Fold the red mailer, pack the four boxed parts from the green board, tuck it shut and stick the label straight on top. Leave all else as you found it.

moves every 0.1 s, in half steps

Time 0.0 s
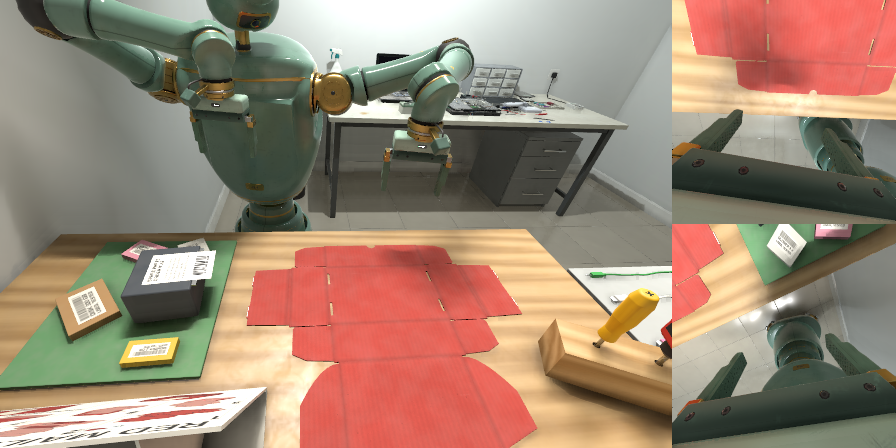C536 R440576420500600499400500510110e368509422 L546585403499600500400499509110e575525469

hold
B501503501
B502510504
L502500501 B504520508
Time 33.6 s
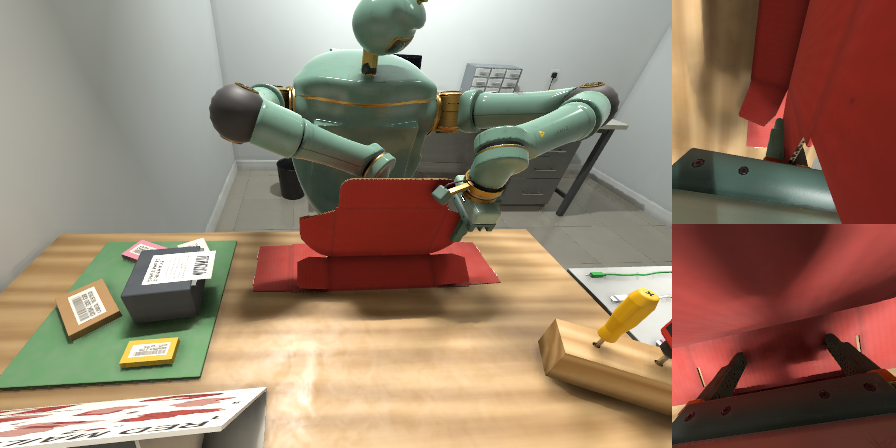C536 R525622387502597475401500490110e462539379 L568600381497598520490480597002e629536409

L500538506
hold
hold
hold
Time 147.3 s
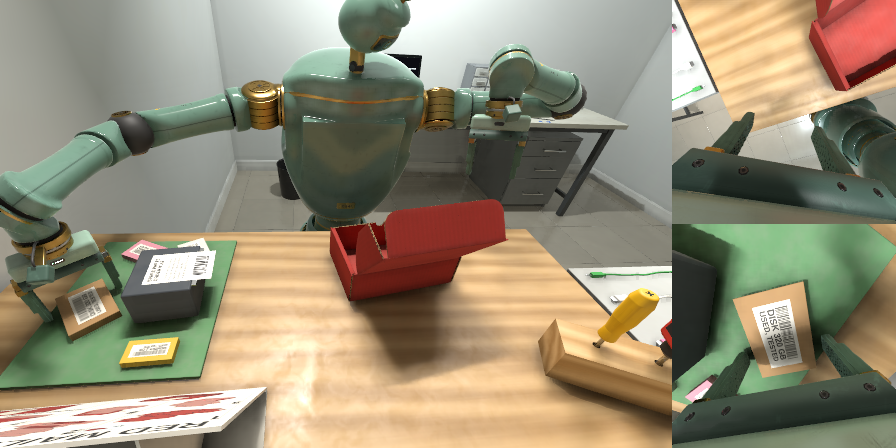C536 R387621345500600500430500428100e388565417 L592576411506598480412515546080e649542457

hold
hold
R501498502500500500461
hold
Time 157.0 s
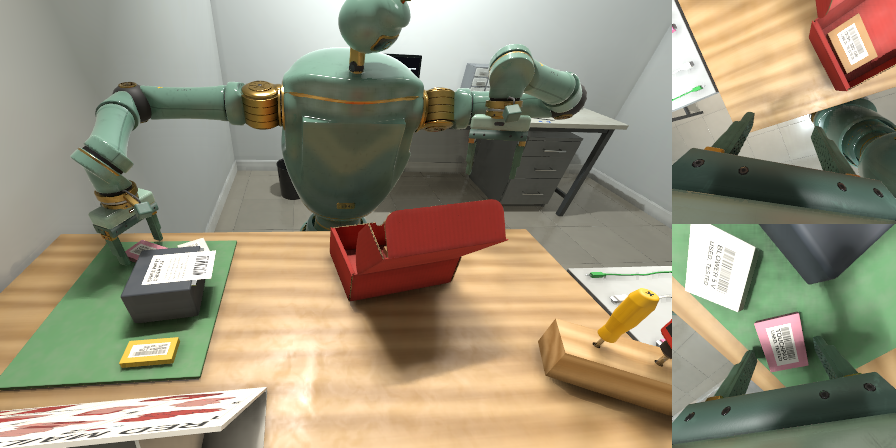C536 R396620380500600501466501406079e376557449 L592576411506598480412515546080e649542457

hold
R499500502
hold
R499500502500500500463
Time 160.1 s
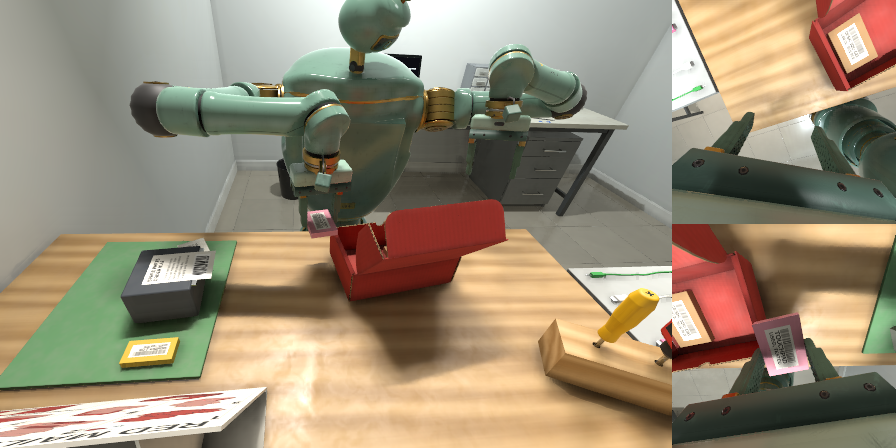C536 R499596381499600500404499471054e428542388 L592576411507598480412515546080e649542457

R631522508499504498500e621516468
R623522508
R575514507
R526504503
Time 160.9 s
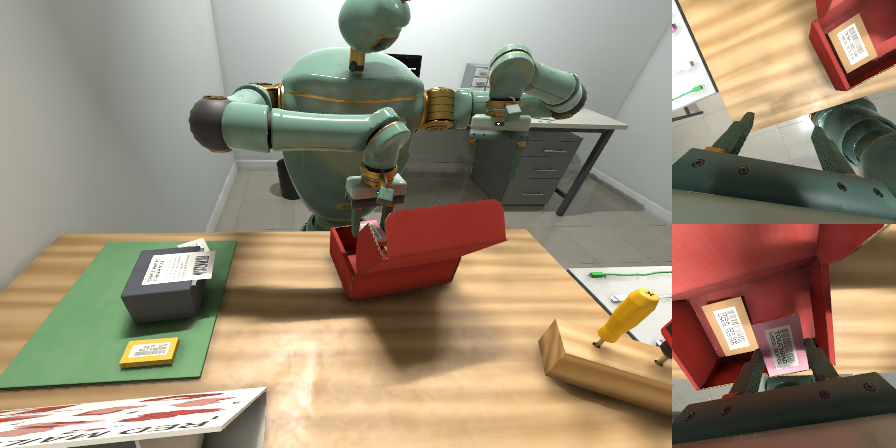C536 R524604382500600500404500473054e451547382 L592576411506598480412515546080e649542457

R502590494501500498500
R501580498e499566498
R499558502
R499534502
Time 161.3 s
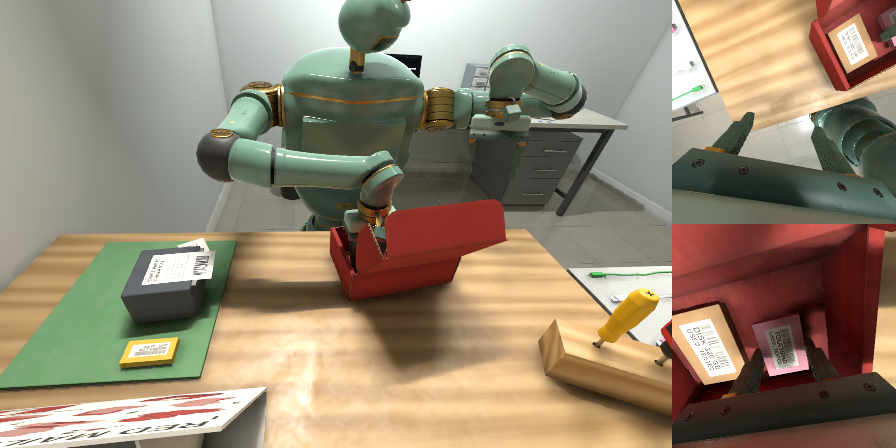C536 R524621381500600500404500472054e451560382 L592576411506598480412515546080e649542457

R499514502
R500504500500500500511
hold
hold
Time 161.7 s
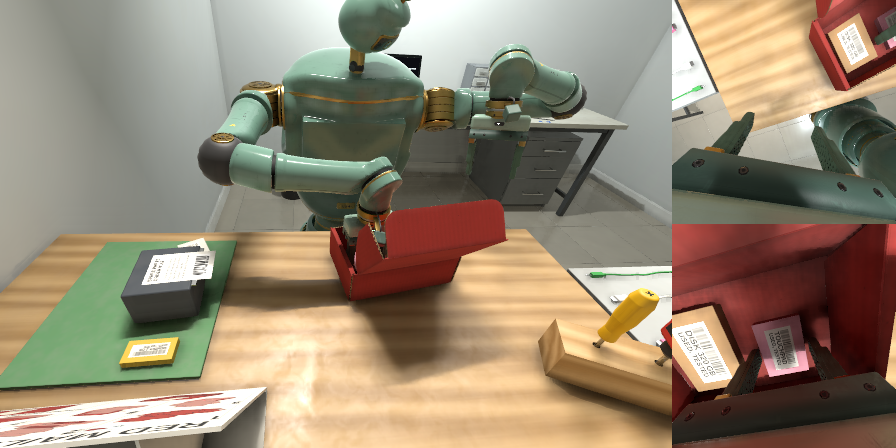C536 R524623381500600500404500472065e451561382 L592576411506598480412515546080e649542457

hold
hold
hold
R499458502
R499414504
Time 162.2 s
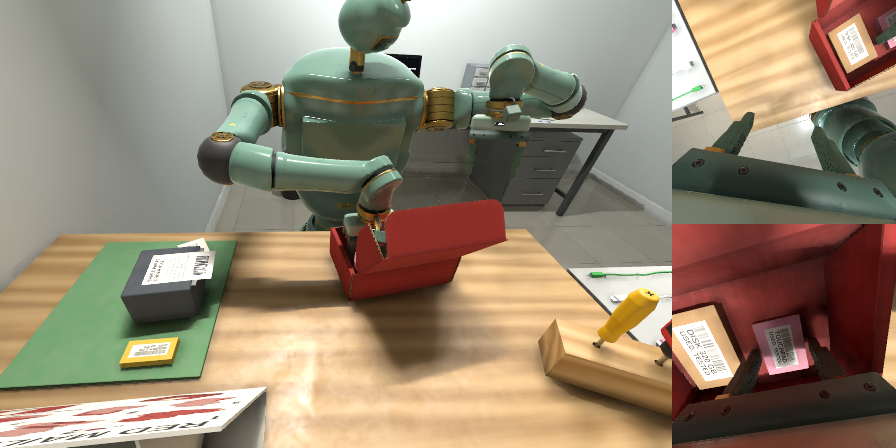C536 R524620381500600500404500472065e451559382 L592576410506598480412515546080e649542457

R497392512
R485394517499500502507
R447416512e451446511
R406444502500500500512
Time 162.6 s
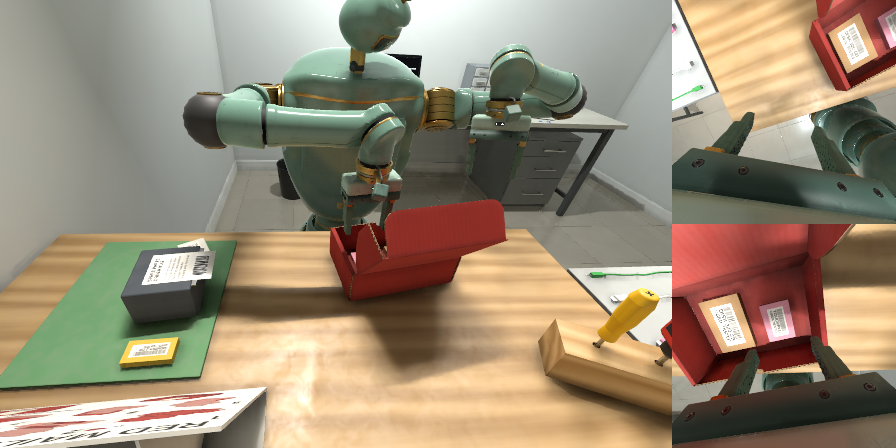C536 R519598383500600499404500473072e446543383 L593576411506598480412515546080e649542457

R381470493
R372486489502498501503
R370494490501494502500
R369498494501490502500
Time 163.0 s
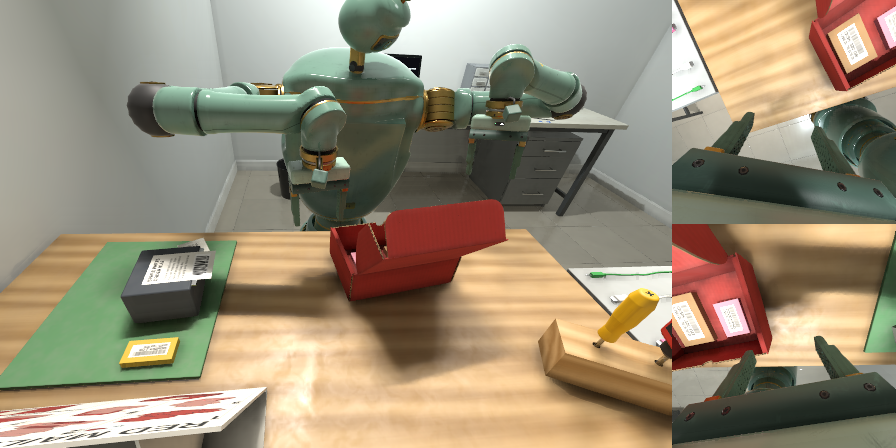C536 R492594381501600500404501471081e420543391 L592576411506598480412515546080e649542457

R368500496501486502500e388526564
R370500498499484502500e394532574
R369500500499482502500
R369500500501482502500
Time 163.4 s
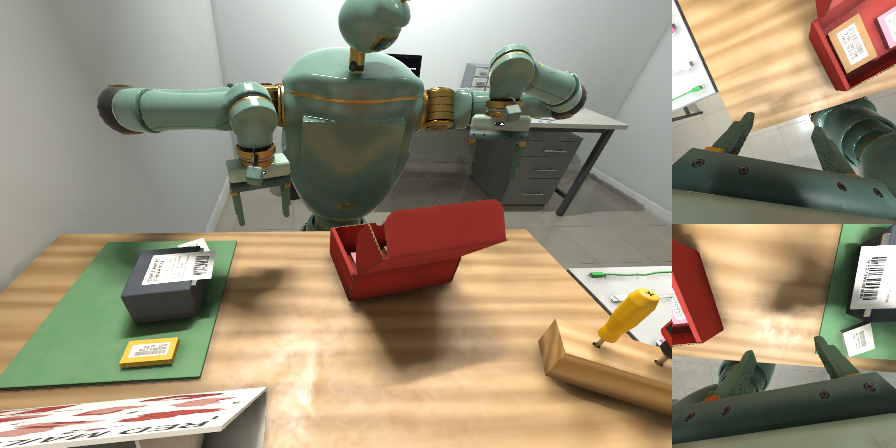C536 R464594381501600500409501459081e396549407 L592576411506598480412515546080e649542457

R370500498501484502500
R368500498499484502500
R368500498499482502500
R377500500499484502500
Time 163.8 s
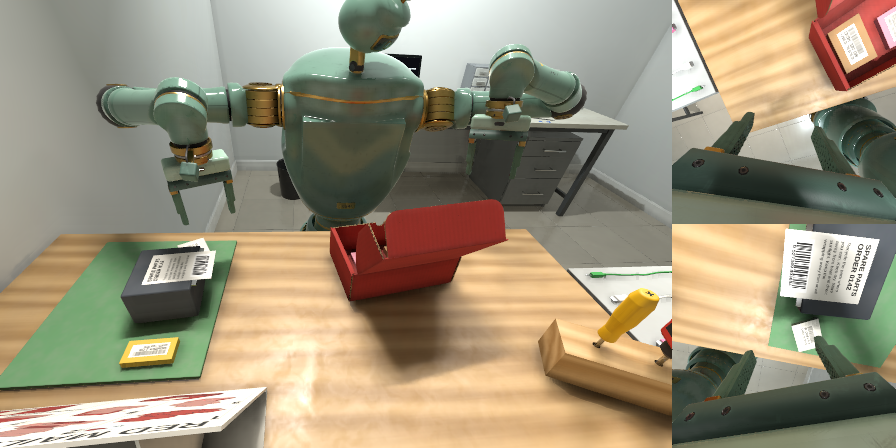C536 R435594380501600500415501448081e382553428 L592576411506598480412515546080e649542457

R423502501499490502500
R473500501
R496500501
R499500502501500502500
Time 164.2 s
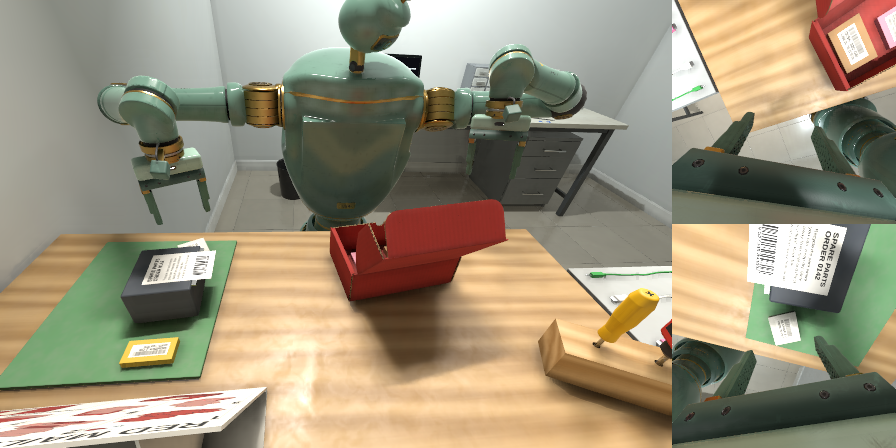C536 R425594380501600500417501444081e379554435 L592576411506598480412515546080e649542457

R498500501
hold
hold
hold
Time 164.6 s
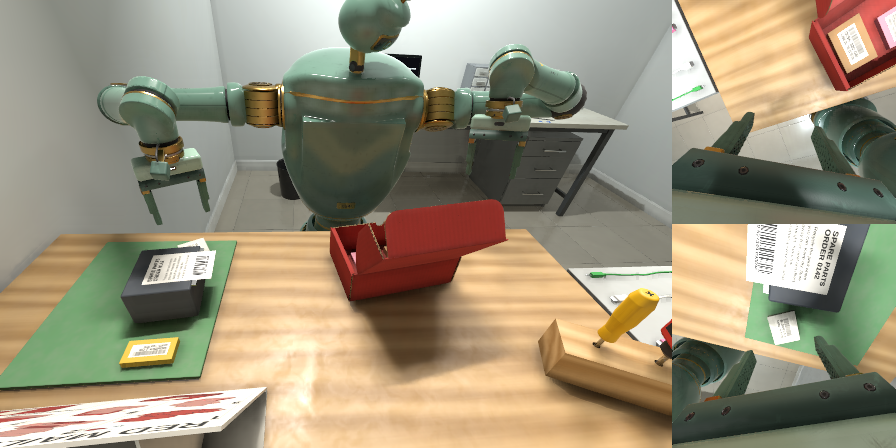C536 R425594380500600500417500444081e379554435 L592576411506598480412515546080e649542457

R499544504
R496588505
R496600505
R499592504
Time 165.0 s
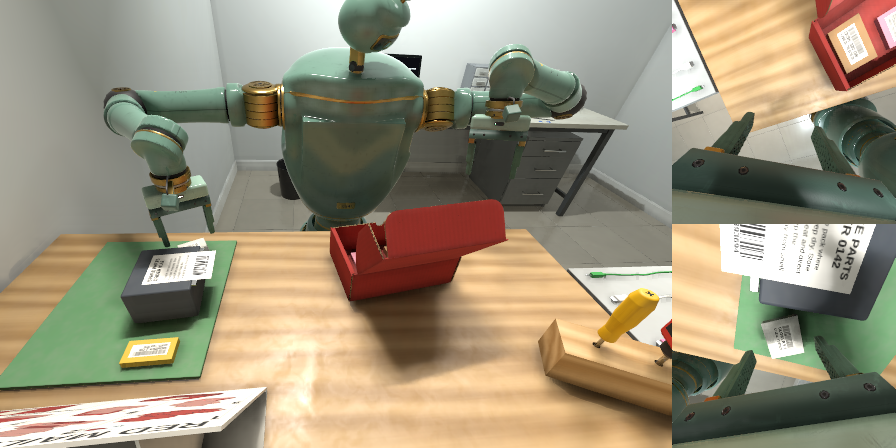C536 R425612381500600501417500444081e379557437 L592576411506598480412515546080e649542457

R499570502
R499548502
R500524500
R500506500
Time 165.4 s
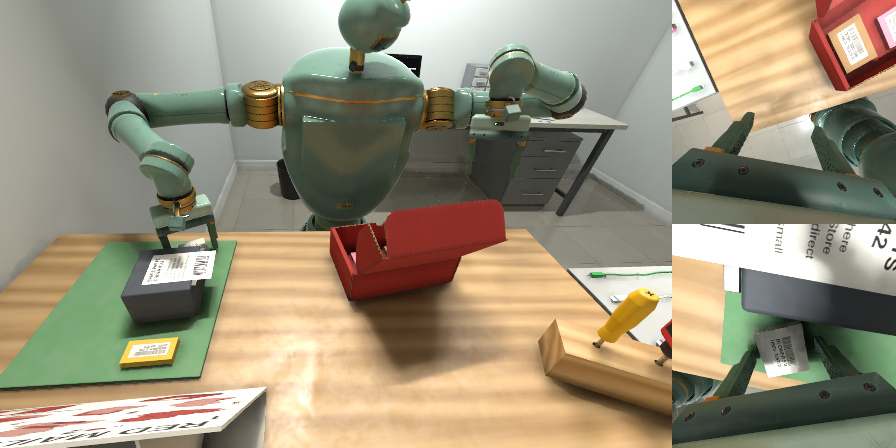C536 R425621381500600500417500444081e379559437 L592576411506598480412515546080e649542457

hold
hold
R499500502500500500461
hold
hold
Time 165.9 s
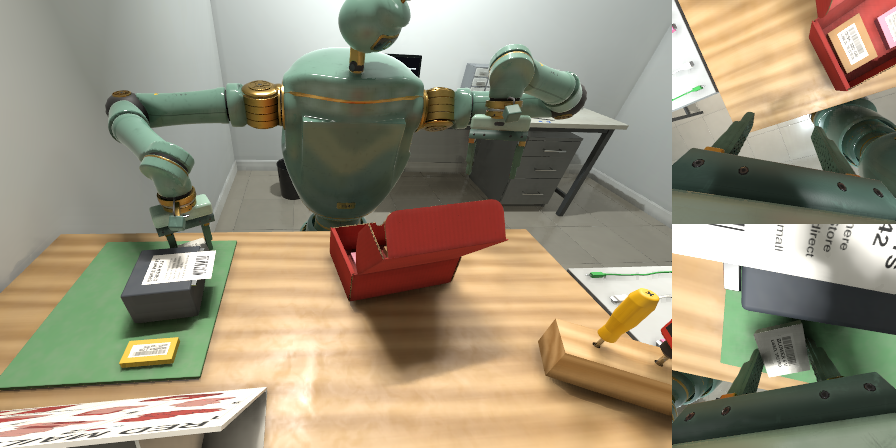C536 R425621381500600500417500444057e379559437 L592576411506598480412515546080e649542457

hold
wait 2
R500456500
R502412501
R504396501
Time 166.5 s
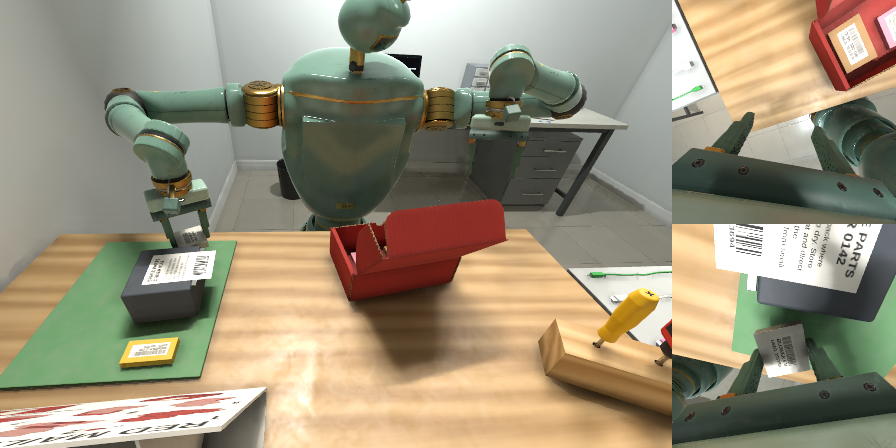C536 R425609381500600500417500444057e378558437 L592576411506598480412515546080e649542457

R514400502500502500500
R546420500500506500500
R579444502502510501500e527478433
R606472501502514501500e538474419
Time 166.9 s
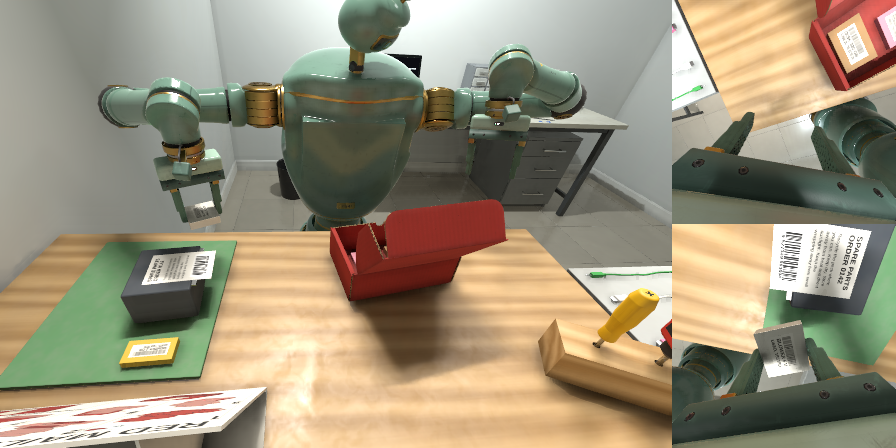C536 R437593381500600500414500449057e382554429 L592576411506598480412515546080e649542457

R620492501500516500500
R625500500500516500500
R626500503501516498500
R628500503501516498500
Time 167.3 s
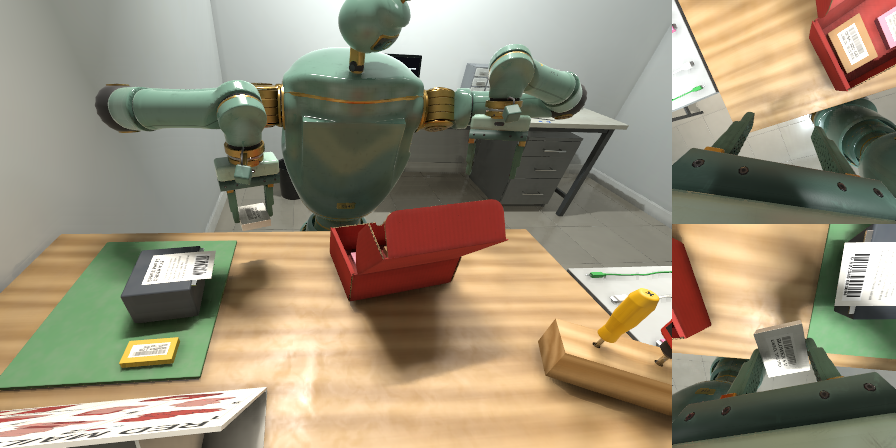C536 R465593381499600501408499460057e395548408 L592576411506598480412515546080e649542457

R627500501499516498500
R626502503499516498500
R627504505499514496500
R628506509499510496500e615492445
